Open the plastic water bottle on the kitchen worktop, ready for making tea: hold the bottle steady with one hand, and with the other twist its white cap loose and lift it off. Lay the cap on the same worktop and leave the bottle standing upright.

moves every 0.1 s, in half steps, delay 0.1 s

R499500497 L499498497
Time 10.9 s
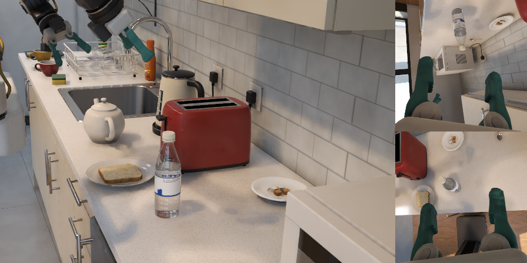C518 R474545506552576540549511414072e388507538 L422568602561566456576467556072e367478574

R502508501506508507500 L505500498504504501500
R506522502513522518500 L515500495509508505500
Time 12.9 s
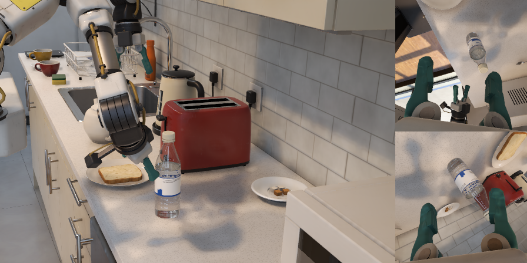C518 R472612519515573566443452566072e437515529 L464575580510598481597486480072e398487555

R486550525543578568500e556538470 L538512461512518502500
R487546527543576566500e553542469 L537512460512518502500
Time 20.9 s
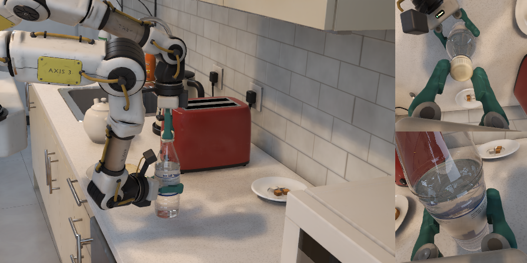C518 R488635553567521571573500431063e465550494 L486603551501600501483500599030e416523526

L496496499498384499500
L496498500498384499500
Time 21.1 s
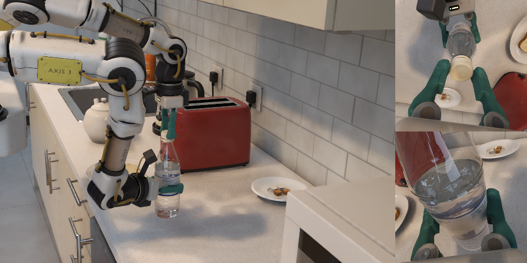C518 R488635553567521571573500431063e465550493 L486603551500600501446500584030e415525525

L497498501498386499500
L497496501498386499500
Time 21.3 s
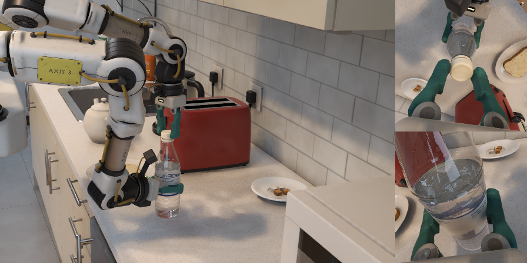C518 R488635553567521571573500431063e465550494 L486603551500600500417500556030e415526524

L498496499500386500500
L498496499500384500500
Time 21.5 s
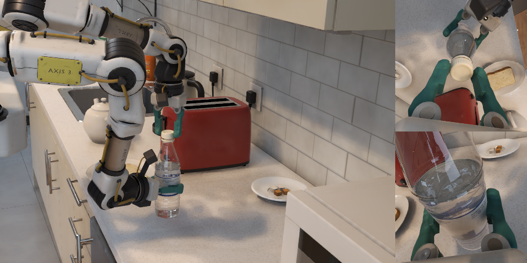C518 R488635553567521571573501431063e465550493 L486602551500600500402500520030e415528523

L498498499498384499500
L496498500498386499500
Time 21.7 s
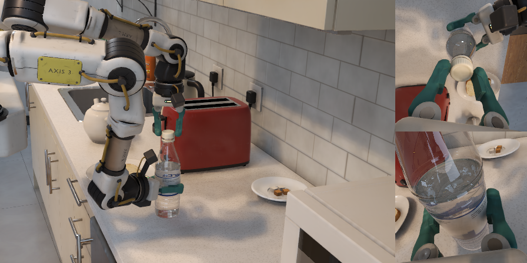C518 R488635553567521571573501431063e465550493 L486602551500600501402500480030e415529522

L496496500500386500500
L497496501500384500500
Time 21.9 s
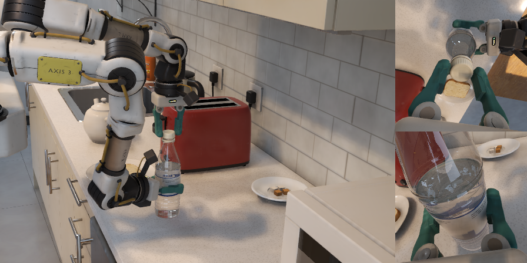C518 R488635553567521571573501431063e465550493 L486602551500600500417500444030e415530522

L497494501498388499500
L497492501498406499500
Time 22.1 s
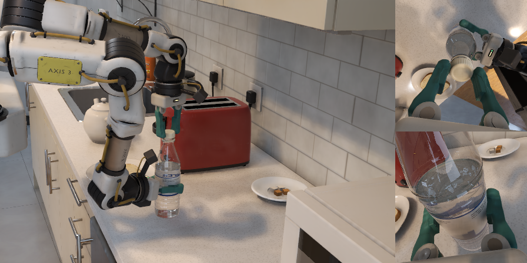C518 R488635553567521571573501431063e465550493 L486602551500600501446501416030e415532521

L497494501500430500500
L497496501500460500500
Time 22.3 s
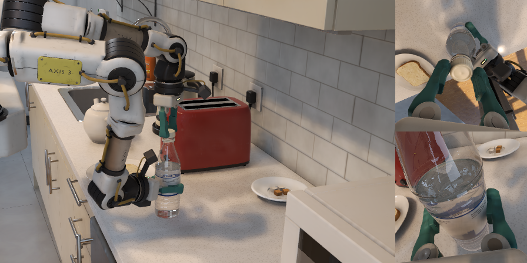C518 R488635553567521571573501431063e465550493 L486602551500600500468500405030e415532521

hold
L496498500
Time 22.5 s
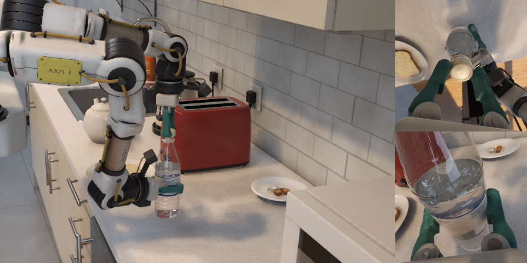C518 R488635553567521571573501431063e465550493 L486601551500600500485500401030e415532521

hold
hold
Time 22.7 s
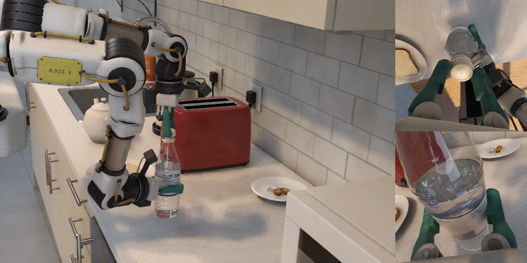C518 R488635553567521571573500431063e465550494 L486601551500600500486500401030e415532521

L497484501
L497470503
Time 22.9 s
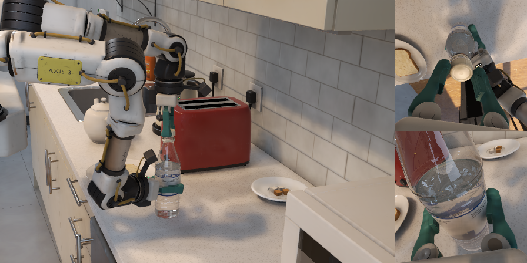C518 R488635553567521571573500431063e465550494 L486601551500600500485500401030e414532521

L499456515
R497496501500500500510 L502452535
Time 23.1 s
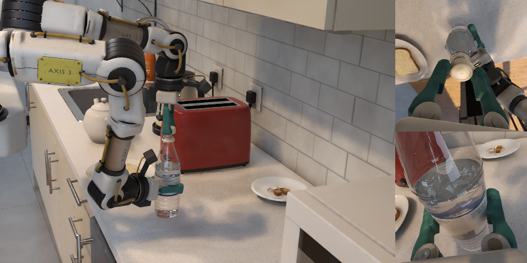C518 R488636554567521571573500431063e465550494 L486599551500600500485500401030e414531521

L507470567
L511494594
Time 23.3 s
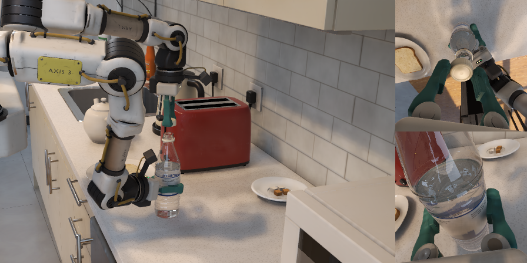C518 R488635553567521571573500431063e465550494 L487593555500600500485500401030e416529524

L512516608
L513526606
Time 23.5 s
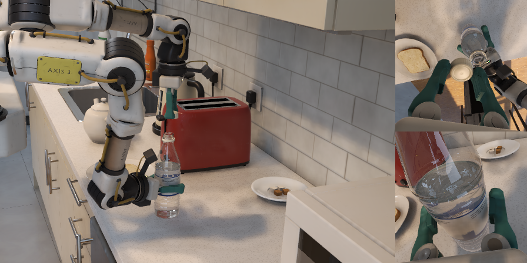C518 R488635554567521571573500431072e465550494 L488594565500600500485500401030e421530530

L509546593
R496498499 L507566578
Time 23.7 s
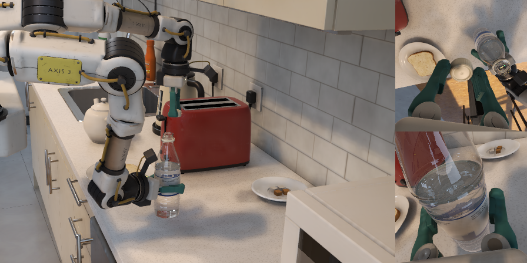C518 R488635554567521571573500431072e465550494 L490597576500600500485500401030e425532536

R491498495 L505586555
R487498489 L503598537
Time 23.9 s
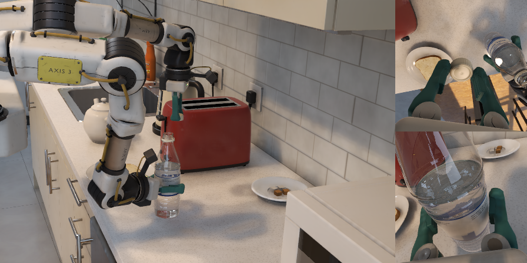C518 R488635553567521571573500431072e465550493 L491605583500600500485500401030e428537540

R478496479 L498604521
R471494470 L498608510
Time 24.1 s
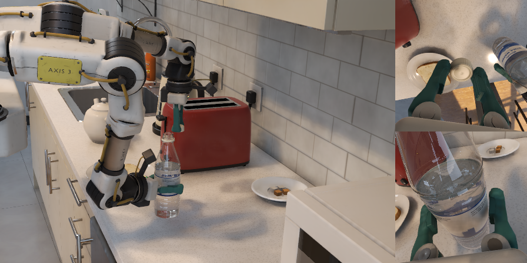C518 R486635552567521571573500431072e465550492 L492615586500600500485500401030e429543543

R462488460 L497608501
R455482455e502486488 L498608499
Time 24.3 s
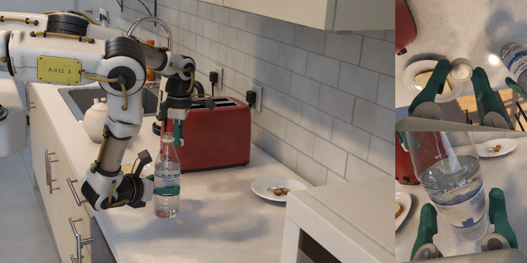C518 R483635549567521571573500431072e465549491 L492626587500600500485500401030e430549546

R453472454 L496602499
R454466457 L496594499
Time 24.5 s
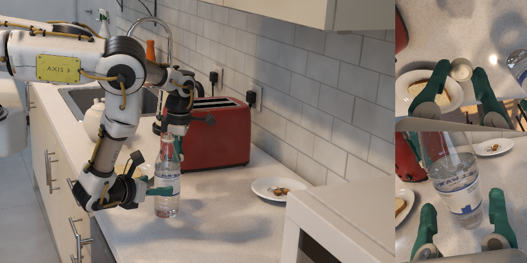C518 R480633545567521571573500431072e466548490 L492634587500600500485500401030e430552547

R462462464 L497578497
R470462471 L497560497
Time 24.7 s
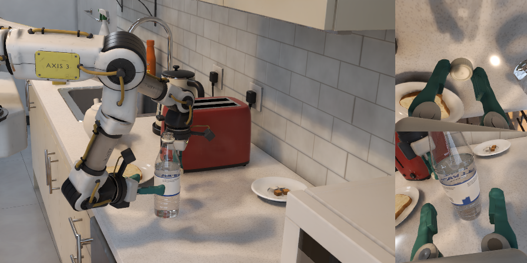C518 R476630540567522571573500431072e466546488 L492644587500600500485500401030e430558550

R478466479 L497540497
R483472487501500498500 L498524499
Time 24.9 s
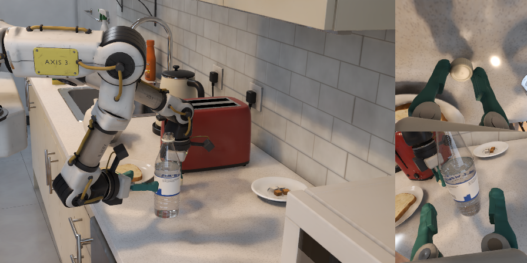C518 R473626537567521571573500431072e466543487 L491651587500600500485500401030e430562553

R490482494 L498510499
hold
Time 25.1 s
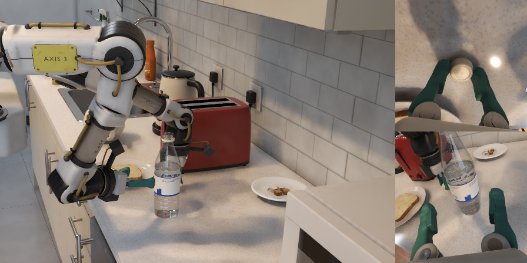C518 R471623536567521571573500431072e466541486 L492653587500600500485500401030e430564554

hold
hold
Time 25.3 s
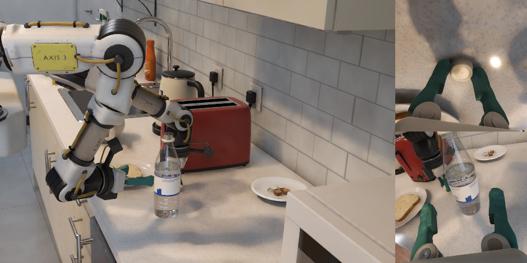C518 R471623535567521571573500431072e466540485 L492654587500600500485500401030e430565555

hold
L497498501500500500520
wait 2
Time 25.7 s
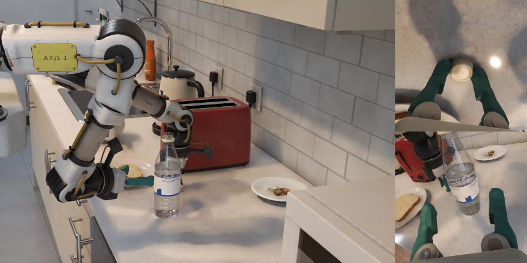C518 R471623535567521571573500431072e466540485 L492654587500600500485500401030e430565555

hold
hold
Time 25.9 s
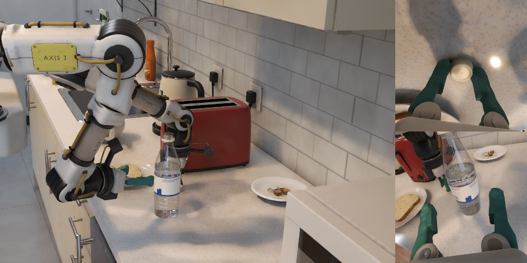C518 R471623536567521571573500431072e466540485 L492654587500600500485500401033e430565555

hold
L496496499500500500507
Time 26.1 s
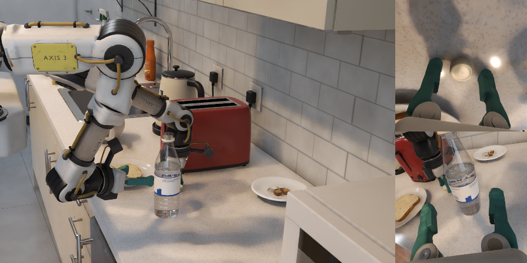C518 R471623535567521571573500431072e466540485 L492654587500600500485500401050e430565555

L496484499
L496470500500500500513
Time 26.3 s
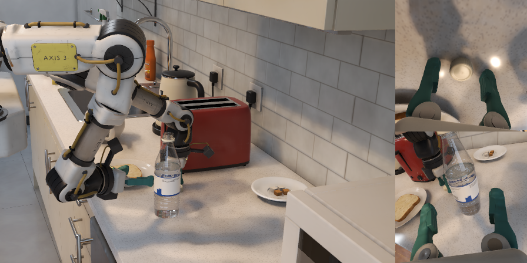C518 R471623536567521571573500431072e466540485 L492654587500600500485500401057e430564554

L496452500500500496500
L494442500502500490500
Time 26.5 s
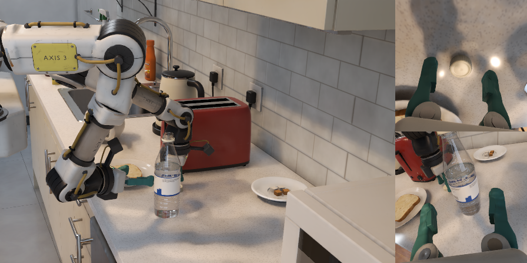C518 R471623536567521571573500431072e466540485 L491650587500600500485500401070e430561551

L492438499503500480500
L490440498504500472500
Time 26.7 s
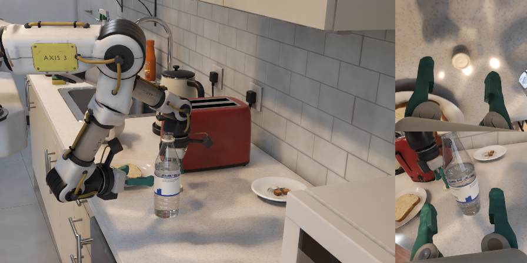C518 R471623536567521571573500431072e466540485 L491644587505600501485501401070e430555546

L488442498506500468500
L487446499506500468500e481450450
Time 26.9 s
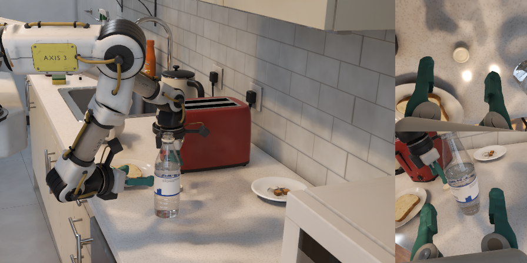C518 R471623535567521571573500431072e466540485 L491640587513599502485503401070e429551542

L485450501506500472500
L483452500505500476500
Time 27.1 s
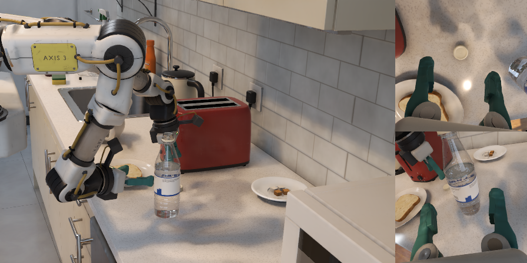C518 R471623535567521571573500431072e466540485 L489633586527596504486508401070e426544535

L482456497502498484500
L484464498502498490500
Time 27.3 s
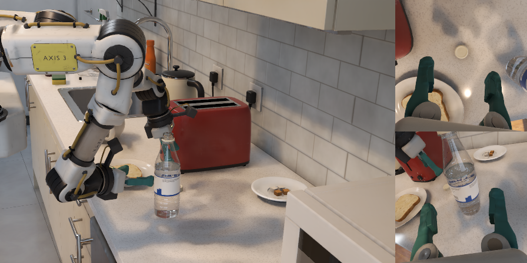C518 R471623535567521571573500431072e466540485 L488628586534594505487510401070e424539532

L489478500
hold
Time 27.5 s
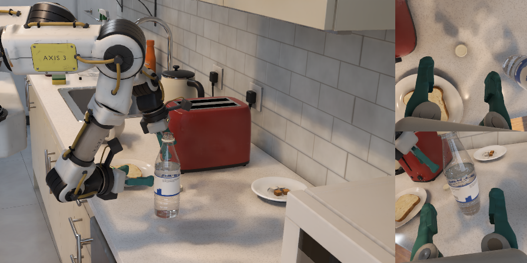C518 R471623535567521571573500431072e466540485 L486625586537593506488511401070e423537531

hold
hold
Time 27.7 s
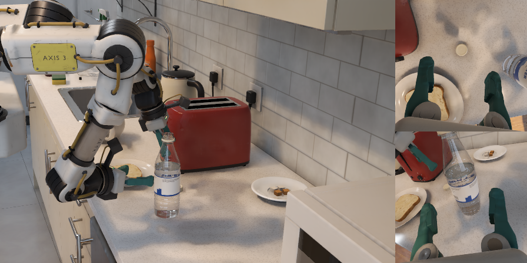C518 R471623535567521571573500431072e466540485 L486625586537593506488511401070e423537531

hold
L496498499
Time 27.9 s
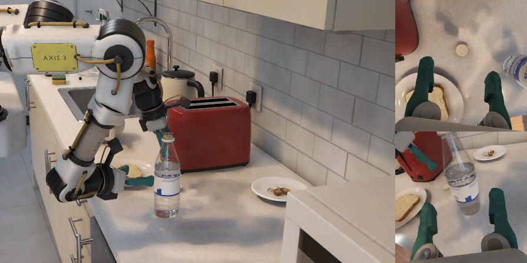C518 R471623536567521571573500431072e466540485 L486625586537593506488511401070e423537531

hold
hold
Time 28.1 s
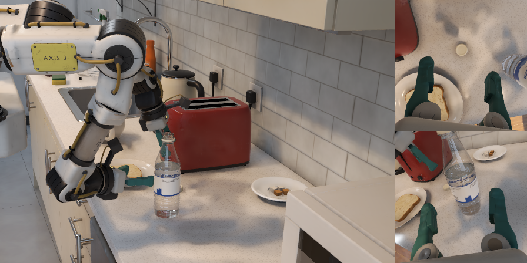C518 R471623535567521571573500431072e466540485 L486625586537593506488511401070e423537531

hold
hold
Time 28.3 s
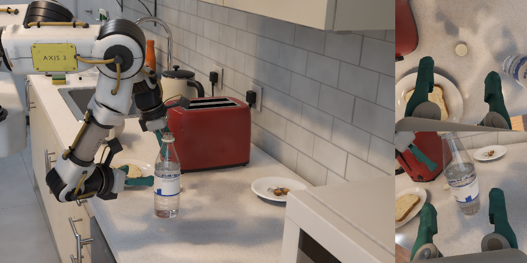C518 R471623535567521571573500431072e466540485 L486625586537593506488511401070e423537531

hold
hold
